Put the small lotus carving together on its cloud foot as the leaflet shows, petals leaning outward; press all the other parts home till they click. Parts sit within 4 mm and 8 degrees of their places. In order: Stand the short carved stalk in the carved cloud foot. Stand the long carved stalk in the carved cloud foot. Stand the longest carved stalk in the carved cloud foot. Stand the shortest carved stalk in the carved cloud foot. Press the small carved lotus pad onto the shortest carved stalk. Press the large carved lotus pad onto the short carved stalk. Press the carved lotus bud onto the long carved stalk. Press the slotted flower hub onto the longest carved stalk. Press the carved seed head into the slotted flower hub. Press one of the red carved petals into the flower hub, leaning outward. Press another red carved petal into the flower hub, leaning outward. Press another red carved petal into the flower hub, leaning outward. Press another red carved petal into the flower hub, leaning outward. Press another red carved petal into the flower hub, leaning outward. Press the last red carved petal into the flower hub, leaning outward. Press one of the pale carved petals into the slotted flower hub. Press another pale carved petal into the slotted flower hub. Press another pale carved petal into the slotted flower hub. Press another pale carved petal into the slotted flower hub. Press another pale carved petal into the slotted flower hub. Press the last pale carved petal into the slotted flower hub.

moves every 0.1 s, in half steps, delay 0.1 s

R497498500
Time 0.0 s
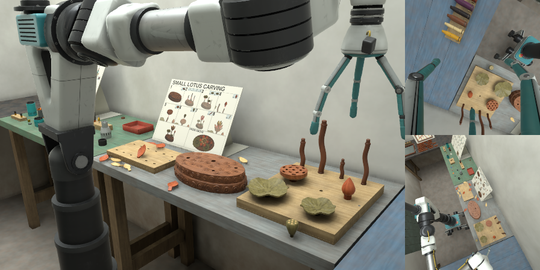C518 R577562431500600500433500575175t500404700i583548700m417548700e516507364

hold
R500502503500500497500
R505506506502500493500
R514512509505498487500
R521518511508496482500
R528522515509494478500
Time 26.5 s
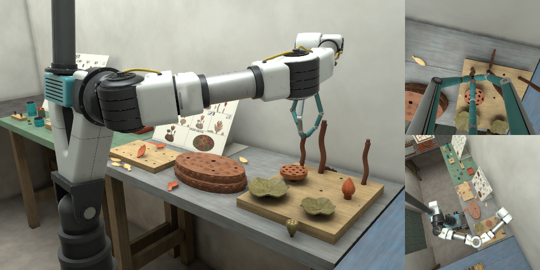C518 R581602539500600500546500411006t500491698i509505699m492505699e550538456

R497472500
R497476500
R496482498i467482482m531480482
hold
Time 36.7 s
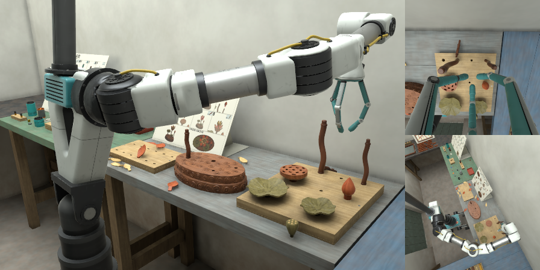C518 R606589509499600500528500404023t500482700i516509699m484509699e550532441

R559510475
R529512487
R512510495
R501506499
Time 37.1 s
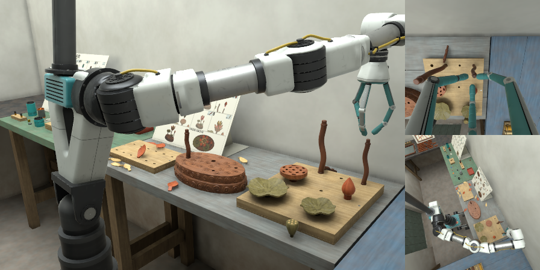C518 R619590504499600500527500404023t500482700i516509699m484509699e550532447

hold
hold
hold
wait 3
R494496500
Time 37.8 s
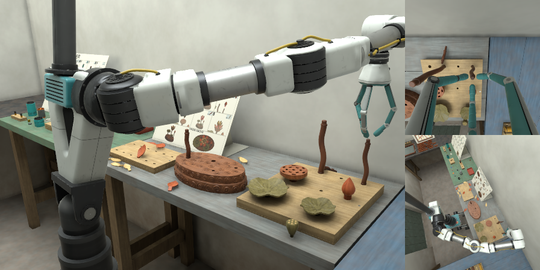C518 R619591503500600500527500404023t500482700i516509699m484509699e550532448

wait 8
R494504500
R494512497
R494518497
R494520497
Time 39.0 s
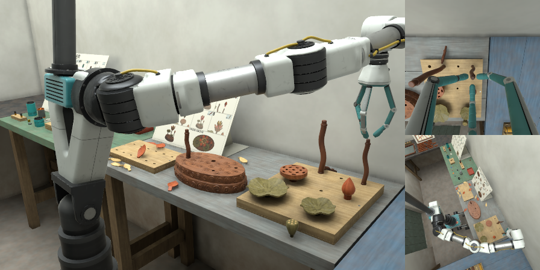C518 R619592503500600500527500404023t500482700i516509699m484509699e550533447

R494518500
R494516500500502500500
R496512498
R496508498
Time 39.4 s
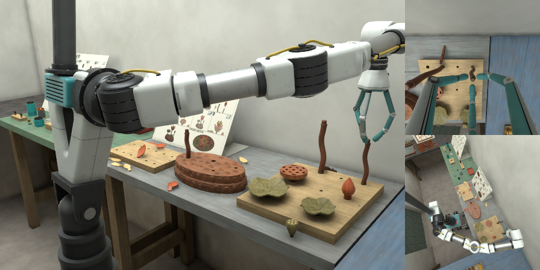C518 R619596503500600500527500404023t500482700i516509699m484509699e550534446

hold
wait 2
Rt500503500i499499500m502499500
Rt500505500i497498500m504498500
Rt500505500
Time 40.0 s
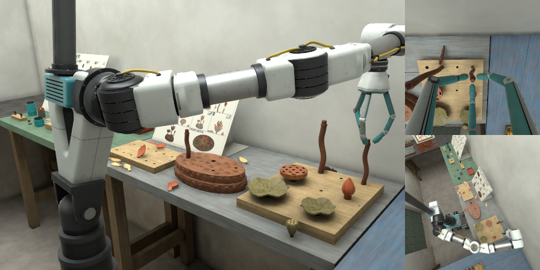C518 R619597503500600500527500404022t500482700i515509699m484509699e550535445

Rt500505500i497498500m504498500
Rt500505500i497498500m504498500
Rt500504500i497498500m504498500
Ri497498500m503498500
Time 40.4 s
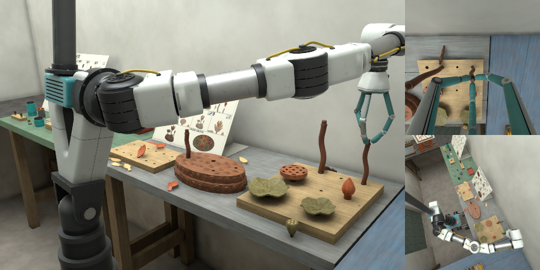C518 R619597503500600500527500404011t500489700i512506699m490506699e550535445

Ri500501500m500499500
Rt500511496i488493495m512493495
Rt500520491i477487489m523487488
Rt500521490i474485487m527485486
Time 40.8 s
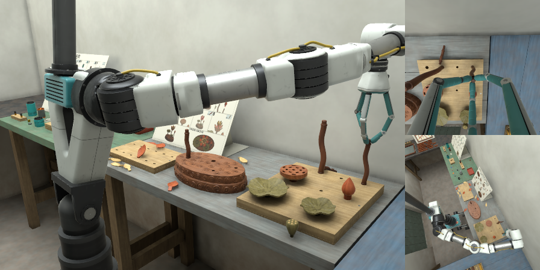C518 R619597503500600500527500404006t500493699i510506699m492505699e550535445

R494496500t500518492i476486488m524486488
R494492500i474484487m525486488
R496486498t500519492i472483486m527485486
R497482500i471483485m528485486
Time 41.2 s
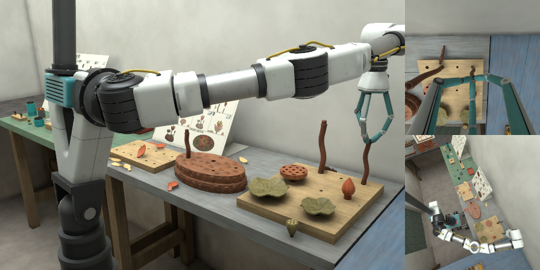C518 R619596503500600500527500404004t500494698i510506699m492504698e550535445

R497478500
R496476501
R494472500
R494472500
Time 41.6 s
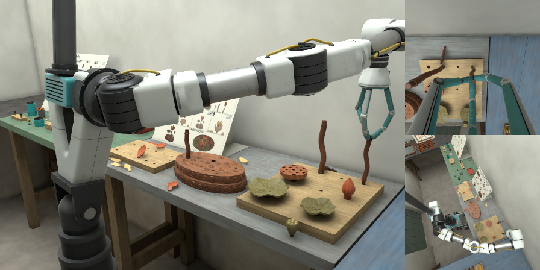C518 R619593503500600500527500404004t500494698i509506698m493504698e550534446

R494472500t500518492i472484486m528486486
R496472501
R494476500
R496480498i471483485
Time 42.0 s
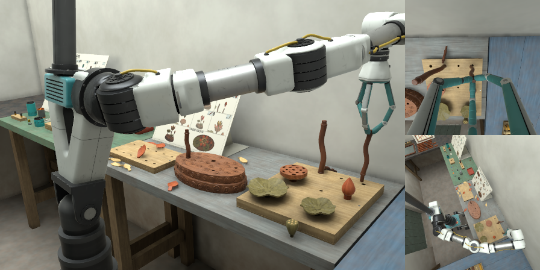C518 R619589503500600500527500404004t500495698i510506699m493505698e550532447

R496488498
hold
Rt500519492i469484484m529485485
hold
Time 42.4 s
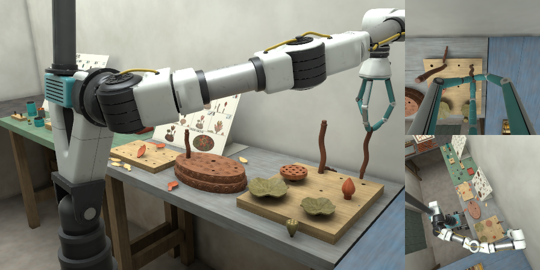C518 R619587503500600500527500404004t500495698i510505699m493505698e550531448

Ri469486485m528485486
hold
R490496501t500518493i469487485m527484486
R479490503
R456482508
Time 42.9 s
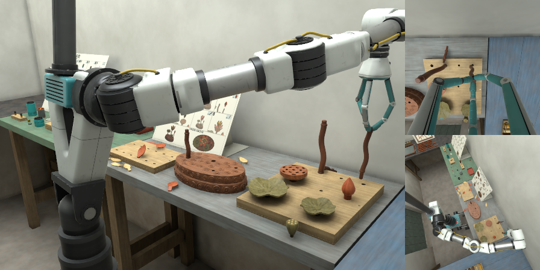C518 R619587503500600500527500404004t500495698i510505699m494506698e550530448

R424474515
R393468526499502499500t500517494i470488486m526485487
R367466530
R351466534497504500500
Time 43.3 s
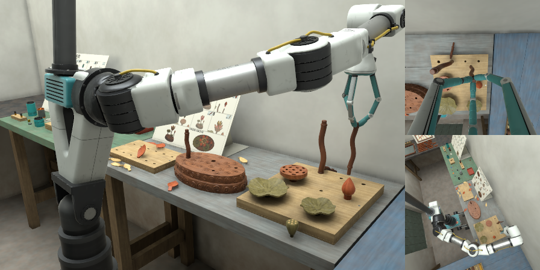C518 R607583506501600499526499403004t500495698i510505699m493505698e550530440

R347468535497504500500t501515494i471489487m524486488
R344472535497504500500i472490488m523487489e498490480
R343476536497504500500t501513494i473491488m522488489e496486487
R341484538t501513495i474491489m521488490
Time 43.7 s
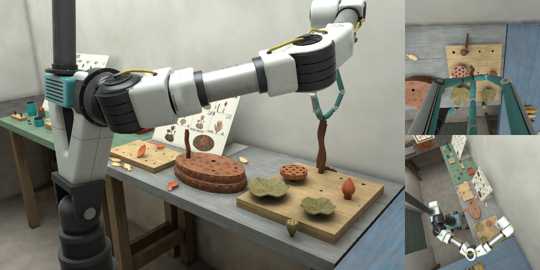C518 R583578512502600498524497403004t500495698i510506699m493505698e549529433

R340492536497502500500
R341496538497502500500t501514495i472489487m523487489
R341498538497504500500e496476525
R341498538497504500500e494468535
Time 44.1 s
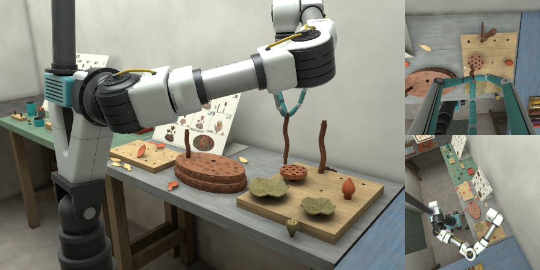C518 R558577518504600497523496403004t500494698i510506699m493505698e549527434

R342500535497504500500e495468545
R350502532t501513495i474490488m523489489e497478552
R366506529496502501500
R394508524
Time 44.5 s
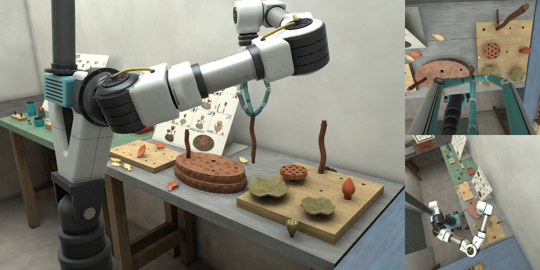C518 R533577524504600495521494402004t500494698i510506699m493505698e548521441

R426514517499502501500
R457514510
R479512503
R490508501
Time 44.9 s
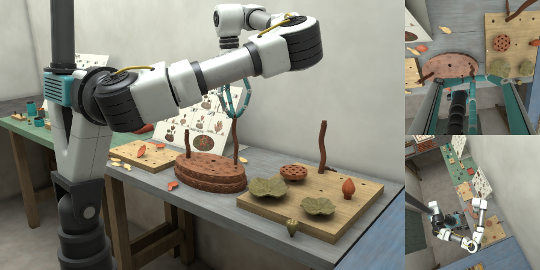C518 R521580526504600494520493402004t500494698i509506699m493505698e547520448

hold
Rt501513495i474489488m524490489
hold
hold
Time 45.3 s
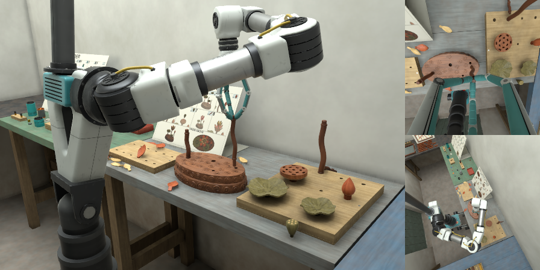C518 R521581526504600494520493402004t500494698i510506699m493505698e547521448

hold
hold
R500500500
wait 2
R497498500
Rt501512495i473489487m524490489
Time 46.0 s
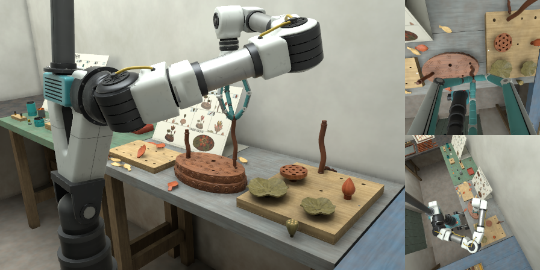C518 R521581526504600494520493402004t500494698i510506699m493505698e547521448

hold
hold
Rt501513495i472488486m525490488
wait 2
Rt501514495i471487486m526489488
hold
R499500501
R500500503t501513495
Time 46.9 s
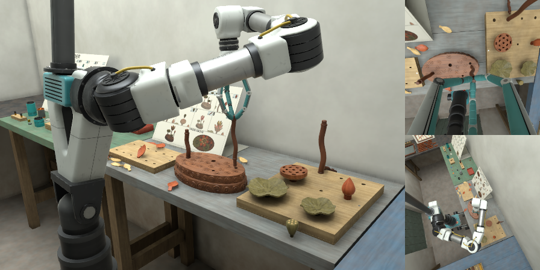C518 R521581526504600494520493402004t500494698i510506699m493505698e547521448

R501502507
R502504509503500500500t501512496i472488487m525490489
R502504509
R504504507
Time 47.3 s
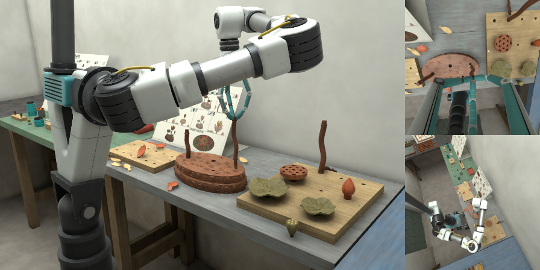C518 R522581527504600494520494402004t500494698i510506699m493505698e547521448

R504504507t501512496i473489487m524490489
R500506506t501511496i474489487m523491489
R498508504t501510496i474489488m522491490
R497510500t501510497i475490489
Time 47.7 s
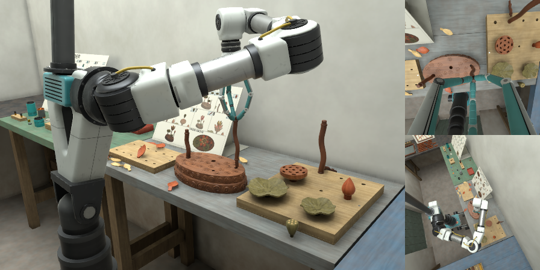C518 R523582528504600495520495402004t500494699i510506699m493505698e548522449

R497512500t501510497m521492491
R497512500t501510497
R497514500t501509496i476490489
R497518500t501509497m520493492
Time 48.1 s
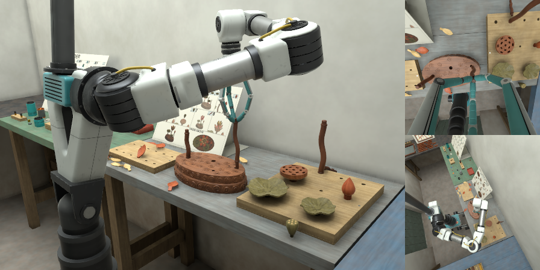C518 R523583529504600495520495402005t500494699i510506698m493505698e548523449

R500520500t501508497i477491490m519493492
R500498500t501512496i473489488m524491490
R500498500t500517493i477486490m522486490
hold
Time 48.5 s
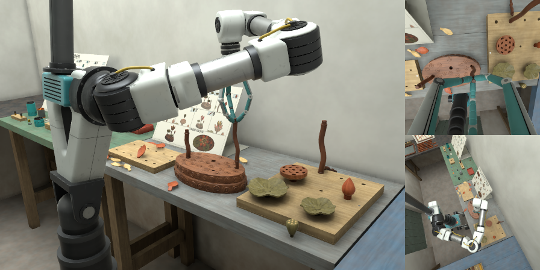C518 R522584529504600495520495402005t500494698i510506698m493505698e548523449

Rm522486489
Ri476487489
hold
R497498500t500518492i474487488m524486488
R497492500
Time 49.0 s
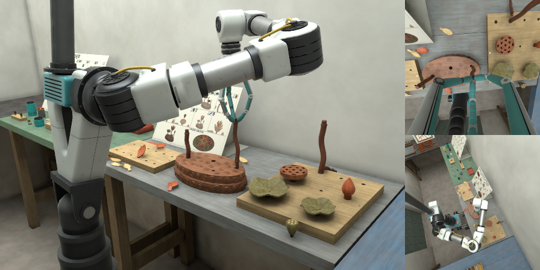C518 R523584529504600495520495402004t500494698i510505698m493505698e548523449

R496486498i473486488m525486488
R493484495501500501500t500519492i472485487m526485487
R490486493i471484486
R489488488
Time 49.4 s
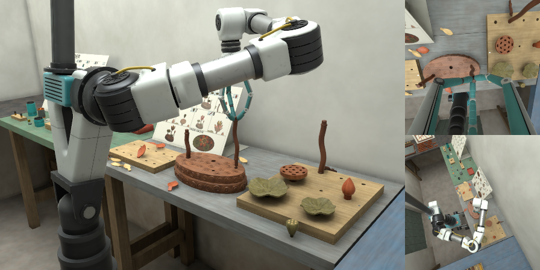C518 R522582528503600496520495402004t500495698i510506698m493505698e548522448

R488490490i471485487
hold
R493496495500502500500
Rt500518492i473486487m526486487
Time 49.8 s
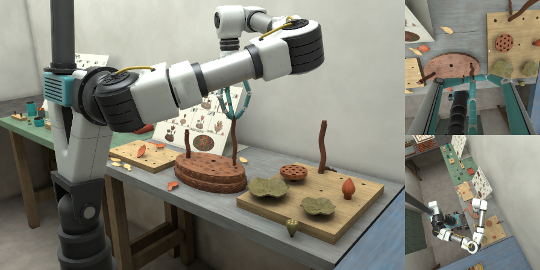C518 R521581527503600496520495402004t500495698i510506699m493505698e548522447

hold
Rt500517493m525487488
Ri472485487
R498500504i472485486m526486487
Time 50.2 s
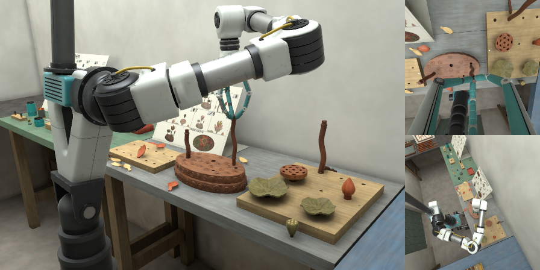C518 R521581527503600496519495402004t500495698i510506699m493505698e548522447

R500502506
R502504509
R504504507499500499500
R505504509
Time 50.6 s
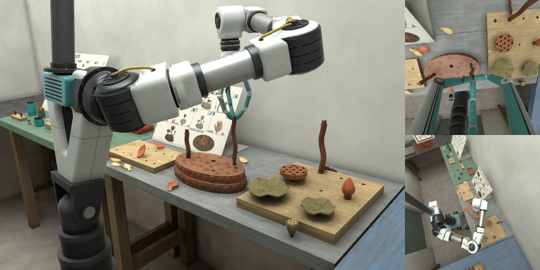C518 R522581528503600496519495402004t500495698i510506699m493505698e548522448

R502504509
R501506507
R500508506i472486486m526487487
R499508501
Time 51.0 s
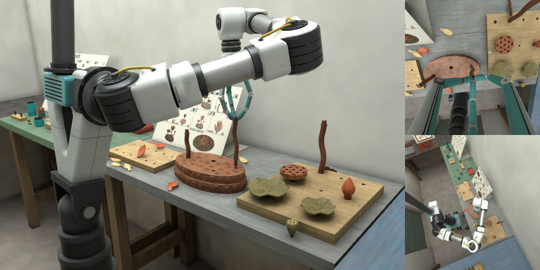C518 R523582529503600495519495402004t500495698i510506699m493505698e548522449

R499510501
R497512500
R497512500
R497498500i471486486
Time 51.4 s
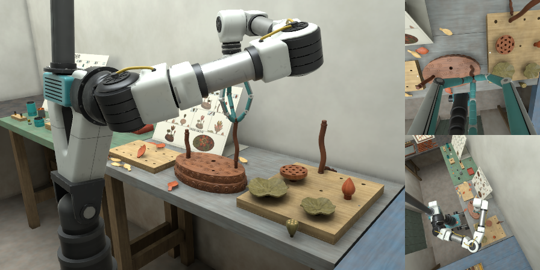C518 R523584529503600495519495402004t500495698i510506698m493505698e548523449

hold
hold
hold
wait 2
R497492500i470486485m527486487
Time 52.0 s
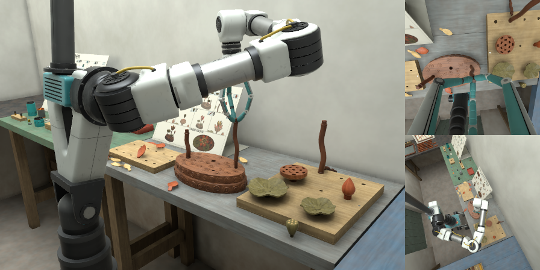C518 R523583529503600495519495402004t500495698i510506698m493505698e548523449

R497488500
R496486498
R493488495
R490490493499500499500
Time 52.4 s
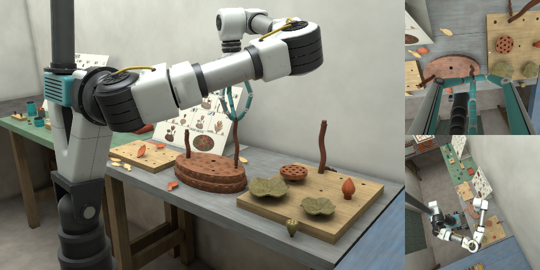C518 R523582529503600495519495402004t500495698i510506698m493505698e548523449

R490492493
R490492493
R490492493
hold
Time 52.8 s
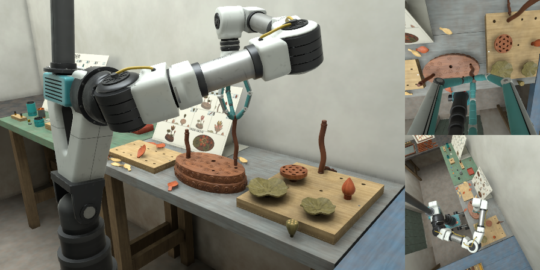C518 R522581527504600495519494402004t500495698i510506698m493505698e548522448

Rt500516494i470487486m527487487
R496498498
hold
hold
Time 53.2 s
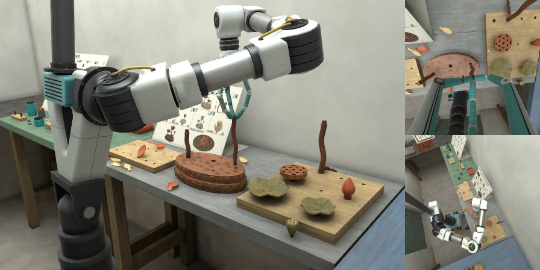C518 R521580527504600495519494402004t500495698i510506699m493505698e548522448

Rt500515494i471487486m526488488
hold
R497502503
R500504506
R501504507
R502504509499498501500
R502504509
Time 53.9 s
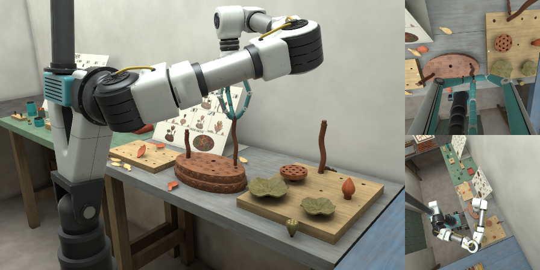C518 R522581527504600495519494402004t500495698i510506698m493505698e548522448

R502506509
R501508507
R500508503
R497510500t501514495m526489488
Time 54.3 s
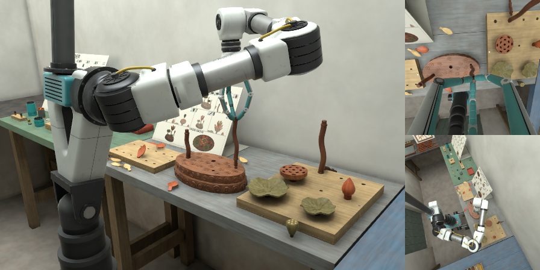C518 R522582529503600494520494402004t500495698i510506698m493505698e548523450

R497510500
R497512500
R497512500
R497498500
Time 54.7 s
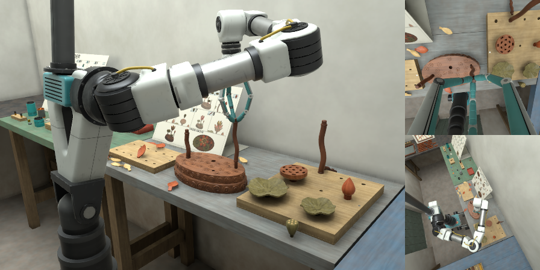C518 R522584529503600494520494402004t500494698i510506698m493505698e548523449

hold
hold
hold
hold
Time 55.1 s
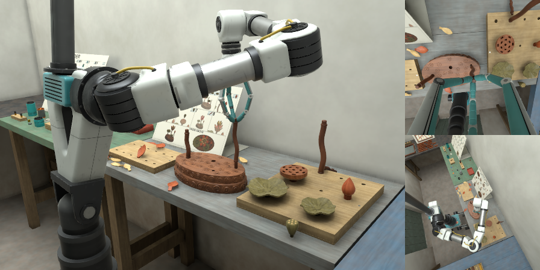C518 R522583529503600494520494402004t500494698i510506698m493505698e548524450

hold
R497494500
R497488500t501513495i472488486m525490488
R494484497
R490486495501500499500
R488488492
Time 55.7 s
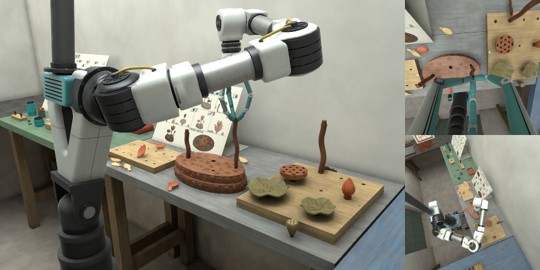C518 R522582528503600494520494402004t500494698i510506698m493505698e548523449

R488490492t501514495i471488486m526490488
hold
hold
hold
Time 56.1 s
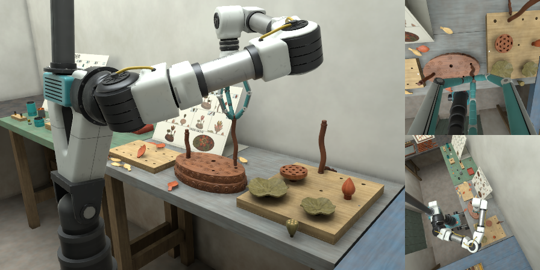C518 R521581527504600495520494402004t500494698i510506698m493505698e548522449

hold
R497500500501500501500t501512495m525490488
R500502503
R503504503504502502500
R504506504
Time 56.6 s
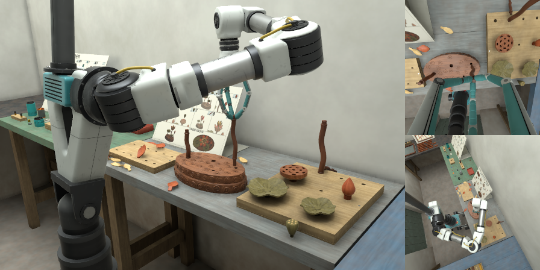C518 R521581527503600495520495402004t500494698i510506698m493505698e548523448

R504506504
R500508503503500500500t501513495i470488486m526490488
R499508501
R497510500
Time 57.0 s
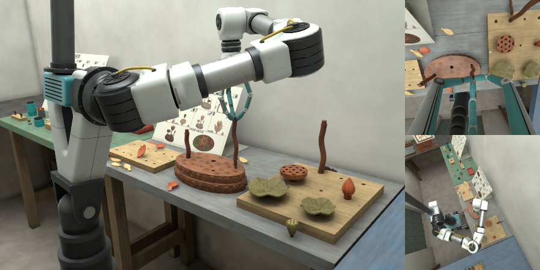C518 R522582528502600497519497402004t500494698i510506698m493505698e548524447

R497512500
R499512501
R499514501
R497498500
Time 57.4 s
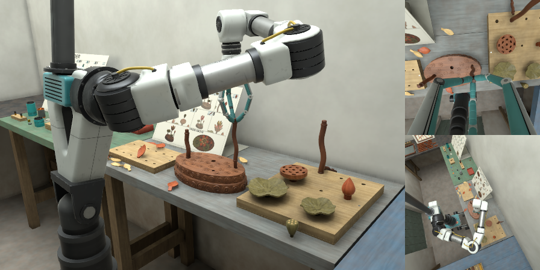C518 R522583528502600498519497402004t500494698i510506698m493505698e548524447

hold
hold
hold
hold
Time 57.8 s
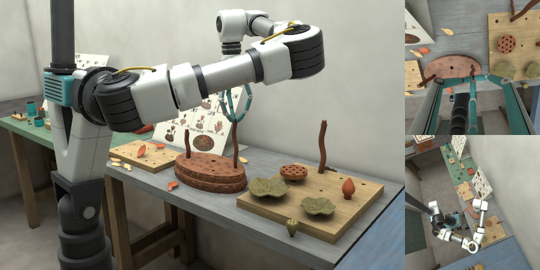C518 R522583528502600498519497402004t500494698i510506698m493505698e548525447

hold
R499494501
R497488500
R494484497
R490486493
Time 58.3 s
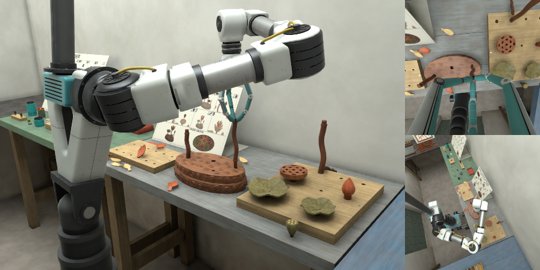C518 R522583528502600498519497402004t500494698i510506698m493505698e548524447

R488488490497500500500
R488490490
R490492493
hold
